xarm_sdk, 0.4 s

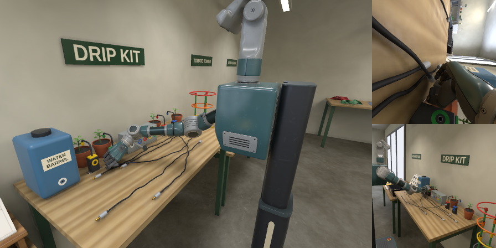R 680 127 11, 60 38 -70, -54 84 0, 13, tips 18 28 106, 17 68 108, 6 43 74, -10 40 66, -21 39 60. Base. Camera -75 616 513, 48 -82 -31, -86 -51 2
arm.set_servo_cartesian([679.9, 126.7, 10.8, -179.7, 45.6, -147.2])
arm.set_gripper_position(111)
arm.move_thumb(17.8, 28.1, 105.8)
arm.move_index(17.1, 67.9, 107.9)
arm.move_middle(5.8, 43.4, 73.9)
arm.move_ring(-9.8, 40.3, 66.3)
arm.move_little(-21.4, 38.8, 59.7)
base.move(0.0, 0.0, 0.0)

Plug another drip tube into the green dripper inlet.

arm.set_servo_cartesian([681.2, 124.4, -1.0, -179.7, 45.6, -147.1])
arm.set_gripper_position(155)
arm.move_thumb(16.3, 23.6, 106.8)
arm.move_index(17.1, 68.0, 107.5)
arm.move_middle(5.8, 43.5, 74.4)
arm.move_ring(-9.9, 40.4, 65.6)
arm.move_little(-21.2, 39.5, 59.3)
base.move(0.1, 0.0, 0.0)
